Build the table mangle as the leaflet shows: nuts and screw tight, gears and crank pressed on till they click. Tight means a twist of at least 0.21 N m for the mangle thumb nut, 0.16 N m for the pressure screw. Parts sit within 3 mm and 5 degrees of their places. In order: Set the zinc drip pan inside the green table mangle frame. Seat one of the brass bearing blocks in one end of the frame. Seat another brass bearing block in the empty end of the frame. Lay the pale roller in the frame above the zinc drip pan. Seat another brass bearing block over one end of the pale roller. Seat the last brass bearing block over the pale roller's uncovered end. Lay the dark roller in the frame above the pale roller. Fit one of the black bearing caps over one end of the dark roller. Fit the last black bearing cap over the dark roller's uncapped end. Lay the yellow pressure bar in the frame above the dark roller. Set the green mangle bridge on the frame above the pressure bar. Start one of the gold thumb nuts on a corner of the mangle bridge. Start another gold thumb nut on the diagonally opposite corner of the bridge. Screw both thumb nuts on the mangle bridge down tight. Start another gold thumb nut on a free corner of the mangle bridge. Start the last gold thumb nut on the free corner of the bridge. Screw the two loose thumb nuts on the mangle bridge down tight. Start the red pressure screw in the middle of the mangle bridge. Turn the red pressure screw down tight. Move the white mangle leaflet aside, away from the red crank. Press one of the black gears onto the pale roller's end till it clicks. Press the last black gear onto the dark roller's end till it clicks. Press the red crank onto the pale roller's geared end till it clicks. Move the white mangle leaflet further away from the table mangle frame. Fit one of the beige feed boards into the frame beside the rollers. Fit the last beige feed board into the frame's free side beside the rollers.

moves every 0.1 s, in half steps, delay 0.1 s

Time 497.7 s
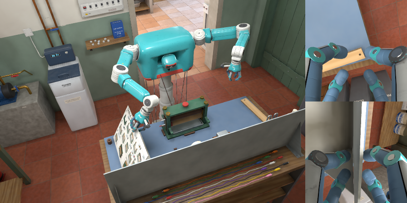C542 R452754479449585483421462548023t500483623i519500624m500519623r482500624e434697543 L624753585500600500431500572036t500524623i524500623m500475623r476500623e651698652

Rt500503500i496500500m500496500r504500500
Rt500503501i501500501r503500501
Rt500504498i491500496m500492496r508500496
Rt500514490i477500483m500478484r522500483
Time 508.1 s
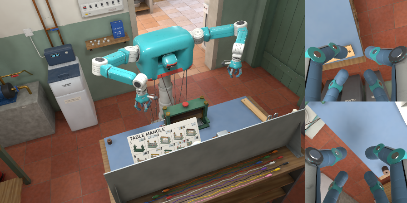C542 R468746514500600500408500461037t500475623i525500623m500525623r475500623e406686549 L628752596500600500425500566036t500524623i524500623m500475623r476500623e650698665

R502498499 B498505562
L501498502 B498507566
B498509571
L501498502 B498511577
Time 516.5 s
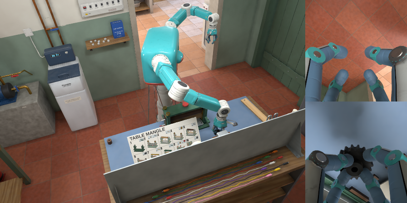C542 R582785494501600499402500479015t500486620i521500623m500515620r482500621e520700497 L612753721500600500405500470036t500524623i524500623m500475623r476500623e563698775

R477400567498588501500
R477402567500588500500
R479402567500586500500
R478404565500584500500
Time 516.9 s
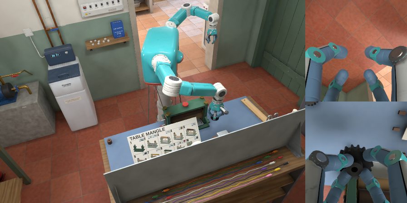C542 R578767507501600499406501534015t500486620i521500623m500515620r482500621e511691497 L612753721500600500405500470036t500524623i524500623m500475623r476500623e563698775

R479410560500578500500e486470507
R483428548500564500500
R489448536500546500500
R493472517501526502500
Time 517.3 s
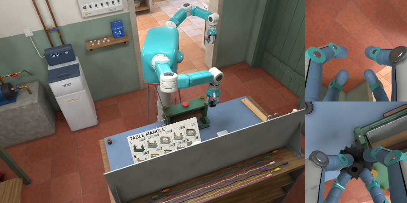C542 R574748521501600500442501581015t500486620i521500623m500515620r482500621e507685498 L612753721500600500405500470036t500524623i524500623m500475623r476500623e563698775

hold
hold
Ri474500485m501485492
hold
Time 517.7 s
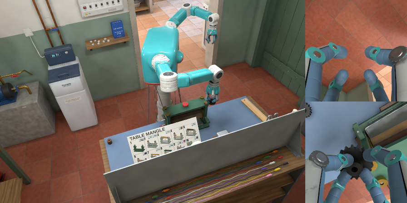C542 R574746522500600500448500585015t500486620i521500623m500515620r482500621e507684498 L612753721500600500405500470036t500524623i524500623m500475623r476500623e563698775

hold
Rm501485492r518500491 B496501500
Rm501485492 B487501500
Rm501485492 B480500503
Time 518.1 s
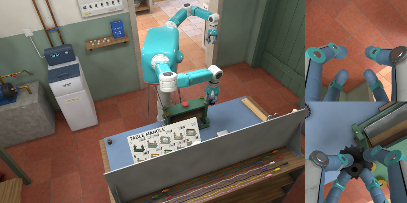C542 R572746522499600500449499586015t500486620i521500623m500515620r482500621e506684498 L612753720499600500404499471036t500524623i524500623m500475623r476500623e563698774

Rm501485492 B481499509
Rm501485492 B491499508
Ri474500484m501485492 B498499501
Rm501485492 B500499486
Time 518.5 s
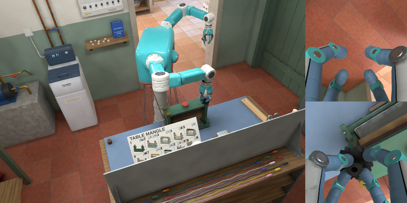C542 R564746524500600500448500586015t500486620i521500623m500515620r482500621e499684500 L603752722500600500405500470036t500524623i524500623m500475623r476500623e557698776

Rm501485492 B499499470
Rm501485492 L489492498 B499498456
R487494500m501485492 B499496449
Rm501485492 B499495441
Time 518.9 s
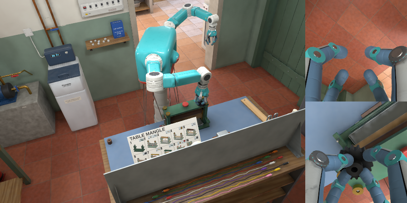C542 R554746519500600500456500590015t500486620i521500623m500515621r482500621e489684501 L610752713500600500402500479036t500524623i524500623m500475623r476500623e566698772

R505500496t500507496m501485492 B499495431
Rm501485492 L499498498 B500494425
R495494504m501485492 B499492425
Rm501485492 B499489425
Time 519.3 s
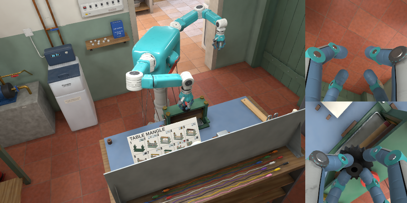C542 R528746510500600500475500597015t500486620i521500623m500515621r482500621e461684505 L622752689500600500400500499036t500524623i524500623m500475623r476500623e589698757

Rm501485492 B499488420
R497496499m501485492 L499498498500502500500 B500486419
Rm501485492 B499483426
Rm501485492 B499481432
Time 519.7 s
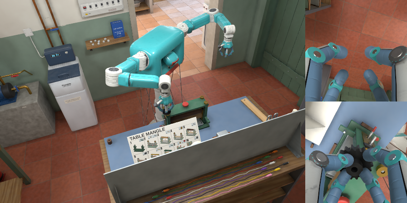C542 R501746507500600500495500600015t500486620i521500623m500515621r482500621e431684518 L629753663500600500402500519036t500524623i524500623m500475623r476500623e613698733

Ri473500483m501485491 L501498502 B499479437
Rm501485491 B499477445
Rm501485492r518500492 B499474456
Rm501485492 L501498502 B498473465
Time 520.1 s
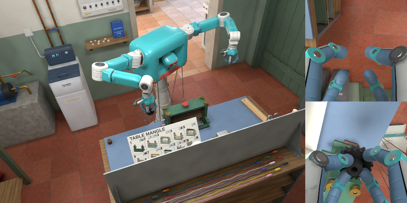C542 R472746510500600500517500599015t500486620i521500623m500515620r482500621e409684534 L632753634500600501409500540036t500524623i524500623m500475623r476500623e630698709

R502498499m501485492 B498472475
R503496501m501485492r518500491 L499498504 B497471480
Rm501485492
R501496502m501485492
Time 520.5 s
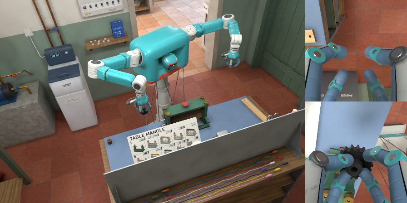C542 R465746511500600500523500597015t500486620i521500623m500515621r482500622e401684541 L631753625500600501411500546036t500524623i524500623m500475623r476500623e635698698

Rm501485492
Rm501485492
Rm501485492 L499498503500498500500
Rm501485492
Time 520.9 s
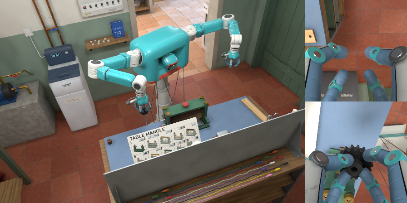C542 R465746511500600500523500597015t500486620i521500623m500515621r482500622e401684541 L632753625500600501411500546036t500524623i524500623m500475623r476500623e635698698

Rm501485492
Rm501485492 L499496503
Rm501485492
Rm501485492
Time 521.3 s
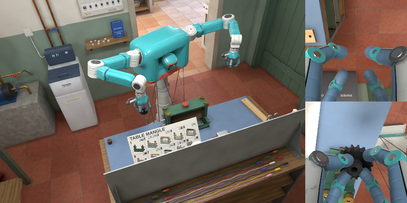C542 R464746511500600500523500597015t500486620i521500623m500515621r482500622e401684542 L631753625500600501411499546036t500524623i524500623m500475623r476500623e636698697

R499498503501502497500m501485492 B500500500
R501510502505512490500m501485492
R504524499509526478500m501485492
R499536503516540467500m501485492 L498498501
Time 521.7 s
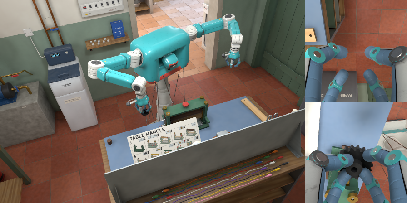C542 R466748510505600503529496596015t500486620i521500623m500515621r482500622e401684541 L633753624500600501411499546036t500524623i524500623m500475623r476500623e636698697

R496546508522550459500m501485492 L493494505
R504554505529554456500m501485492 L497496503
R511556500537554455500i473500482m501486492 L503500501
R510558499542552458500m501486492
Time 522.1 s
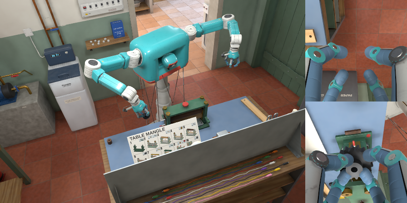C542 R466759512538592512556467576015t500486620i521500623m500515621r482500622e394687547 L631753625500600501411500546036t500524623i524500623m500475623r476500623e636698697

R507556502547550458500m501486492
R505556502551546459500m501486492
R506556500554542460500m501486492
R510556499559538462500m501486492
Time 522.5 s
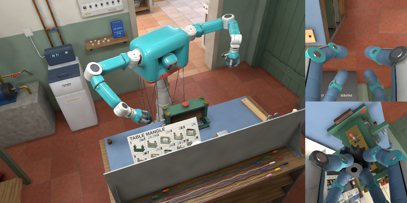C542 R468772512569569522561429535015t500486620i521500623m500515621r482500622e394692545 L631753625500600501411500546036t500524623i524500623m500475623r476500623e636698697

R510556499563534463500t500507497m501486492e532568459
R508554499566530464500m501486492e540586456
R508554499568524464500m501486492e544602463
R507554502567518466500t500507496m501486492e549612470
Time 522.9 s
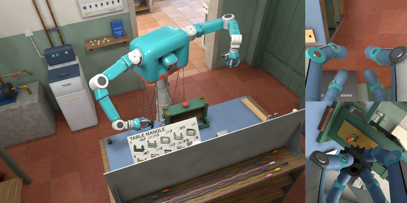C542 R470784511589536528541410483015t500486620i521500623m500515621r482500622e401706537 L632753625500600501411500546036t500524623i524500623m500475623r476500623e636698697

R507550502562512470500m501486492r518500492e547614484
R506538500551506476500m501486492
R503528503536502483500m501486492
R501512502518502490500m501486492
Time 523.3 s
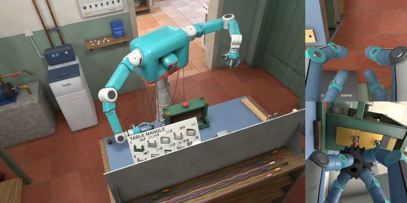C542 R472794511596504529520420444015t500486620i521500623m500515621r481500622e410729533 L632753625500600501411500546036t500524623i524500623m500475623r476500623e636698697

R501502502505500496500m501486492
Ri473500482m501486492
R500496500500500500500m501486492
R503496501m501486492
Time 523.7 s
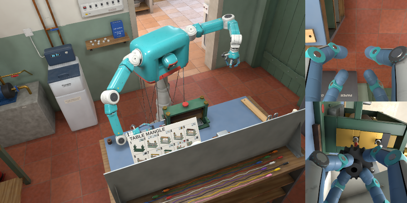C542 R472795512596500529518422440015t500486620i521500623m500515621r481500622e413735533 L632753625500600501411500546036t500524623i524500623m500475623r476500623e636698697

R519496506m501486492
R539498510499500503500m501486492
R542498511m501486492
R533496510m501486492
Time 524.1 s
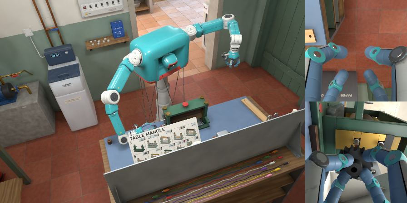C542 R478796513596501529519422440015t500486620i521500623m500515621r481500622e414734533 L632753625500600501411500546036t500524623i524500623m500475623r476500623e636698697

R517496507m501486492 L498496501
Rm501486492
Rm501486492
Rm501486492
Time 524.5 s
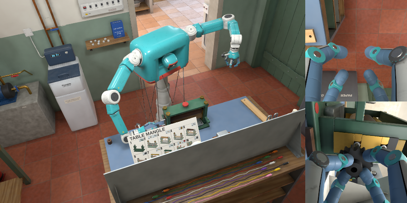C542 R481796514596501529519422440015t500486620i521500623m500515621r481500622e414734532 L631753625500600501411500546036t500524623i524500623m500475623r476500623e636698697

hold
hold
R498498501
hold
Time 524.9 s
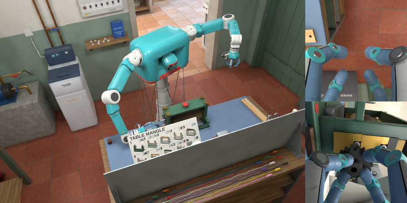C542 R481796513596501529519422440015t500486620i521500623m500515621r481500622e414734532 L632753625500600501411500546036t500524623i524500623m500475623r476500623e636698697

hold
hold
R501498502
R505498502
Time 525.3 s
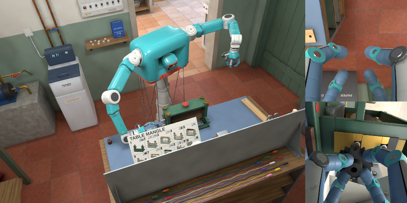C542 R481796513596501529519422440015t500486620i521500623m500515621r481500622e414734532 L632753625500600501411500546036t500524623i524500623m500475623r476500623e636698697

R508496504
R510496505m500486493
R510496505
R515496505
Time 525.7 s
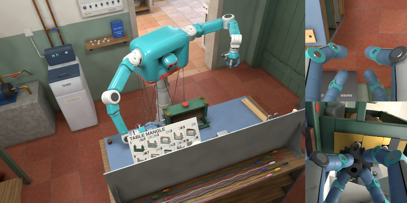C542 R482796514596501529519422440015t500486620i521500623m500515621r481500622e415734532 L631753625500600501411500546036t500524623i524500623m500475623r476500623e636698697

R515496507
R501496502m500486492
Rt500506497
hold
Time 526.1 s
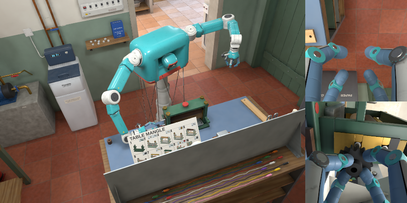C542 R482796514596501529519422440015t500486620i521500622m500515621r481500622e415734532 L631753625500600501411500546036t500524623i524500623m500475623r476500623e636698697

hold
hold
Rr518500491
hold
R505496502
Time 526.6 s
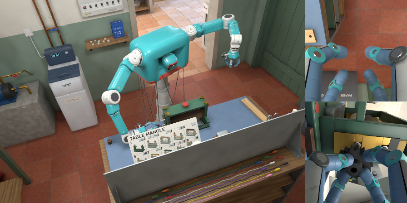C542 R482796514596501529519422440015t500486620i521500622m500515621r481500622e415734532 L631753625500600501411500546036t500524623i524500623m500475623r476500623e636698697

R508496504
hold
hold
hold
R508496504
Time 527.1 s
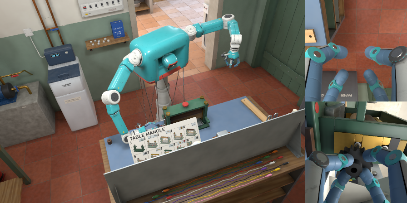C542 R482796514596501529519422440015t500486620i521500622m500515621r481500621e415734532 L631753625500600501411500546036t500524623i524500623m500475623r476500623e636698697

R509498501
R509500501r518500492
R508500504
R507500508
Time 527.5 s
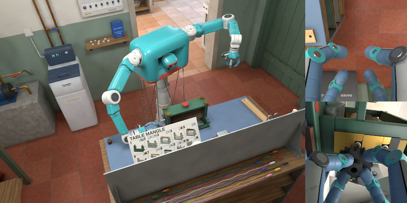C542 R482796513596501529519422441015t500486620i521500622m500515621r481500621e415734532 L631753625500600501411500546036t500524623i524500623m500475623r476500623e636698697

R505498509
R505498509
R505494509500500500500m500487493
R507492508
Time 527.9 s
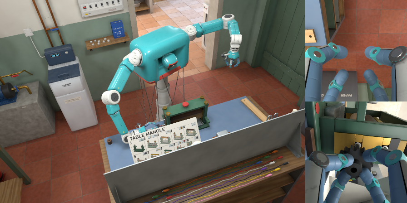C542 R482796514596501528518422440015t500486620i521500622m500515620r481500621e415734532 L631753625500600501411500546036t500524623i524500623m500475623r476500623e636698697

R506492506
R508490504
R509490501
R508494499
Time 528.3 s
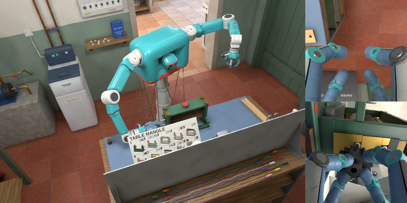C542 R482796514596501528519422440015t500486620i521500622m500515621r481500622e414733532 L631753625500600501411500546036t500524623i524500623m500475623r476500623e636698697

R510496499m499486493
R509498501m499486493
R509498501m499486493
R509498501m499486493
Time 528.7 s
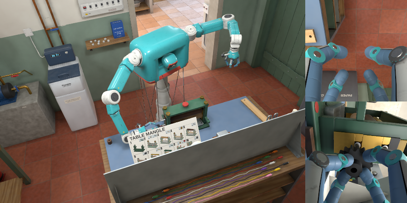C542 R482796513596501529519422440015t500486620i521500622m500515621r481500622e415734532 L631753625500600501411500546036t500524623i524500623m500475623r476500623e636698697

Rm499486493
Rm499486493
Rm499486493
Rm499486493
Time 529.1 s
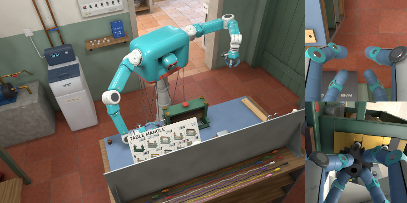C542 R482796513596501529519422440015t500486620i521500622m500515621r481500622e415734532 L631753625500600501411500546036t500524623i524500623m500475623r476500623e636698697

R509498501m499486493
R510500499m499486492
R509502501m499486492
R506502506m499486492
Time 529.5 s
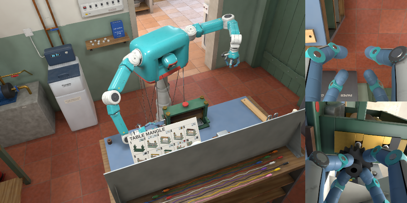C542 R482796513596501529519422440015t500486620i521500622m500515621r481500622e415735532 L631753625500600501411500546036t500524623i524500623m500475623r476500623e636698697

R505500509m499486493
R504498511m499487493
R505494513m499487493
R505490513m499487493
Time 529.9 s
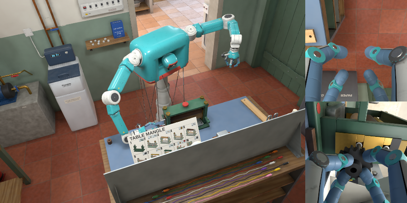C542 R482797514596501528518422440015t500486620i520500622m500515621r481500622e415735533 L631753625500600501411500546036t500524623i524500623m500475623r476500623e636698697

R505488509m498487492
R508486504m498486493
R508486499i474500484m498487493
R509488497m498487493
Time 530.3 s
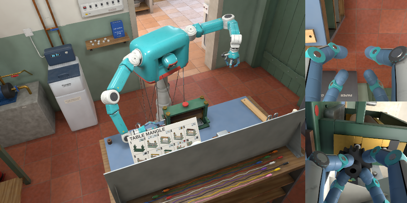C542 R481796515596501528519422440014t500486620i520500622m500515620r480500622e414733533 L631753625500600501411500546036t500524623i524500623m500475623r476500623e636698697

R511492494m498486493
R511496494m498486493
R511500494m498486493
R509504497m498486492
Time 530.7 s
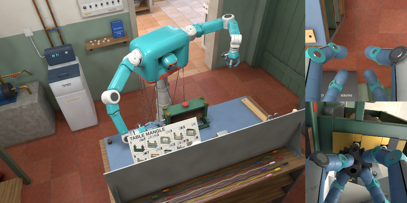C542 R482795513596501529519422440015t500487620i520500622m500515621r480500622e414734532 L631753625500600501411500546036t500524623i524500623m500475623r476500623e636698697

Rm497486492
Rm497486492
Rm497487493
Rm497487493r520500491
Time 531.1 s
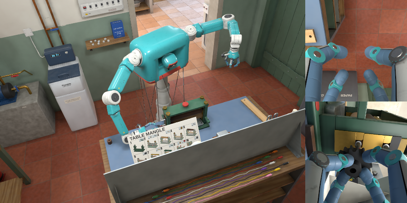C542 R482796513596501529519422440014t500486620i520500622m500515621r480500622e415735532 L631753625500600501411500546036t500524623i524500623m500475623r476500623e636698697

Ri475500484m497487493
R499496503t499506497m497486493
R488492502t499506497m496486493
R480488505499502503500m496487492
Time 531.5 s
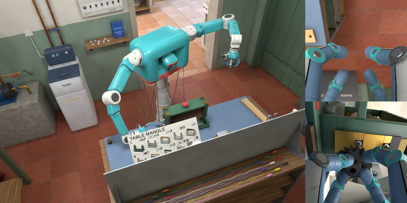C542 R482796513596501529519422440014t500486620i520500622m500514621r480500622e415735532 L632753625500600501411500546036t500524623i524500623m500475623r476500623e636698697

R478486510m496487492
R484488510499502503500m496487492
R495492504t499506497m496487493
Rt499506497i475500485m496487493
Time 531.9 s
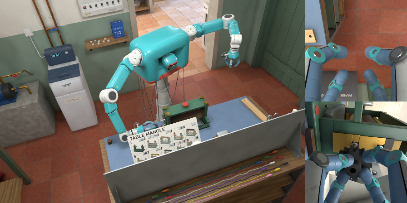C542 R478794514596503527519422441014t500486620i520500622m500514620r480500622e412732533 L631753625500600501411500546036t500524623i524500623m500475623r476500623e636698697

Rt499506497m496487493r520500490
Rt499506497m496487493
R505496502t499506497m496487493
R515496505501498502500t499506497m495487493
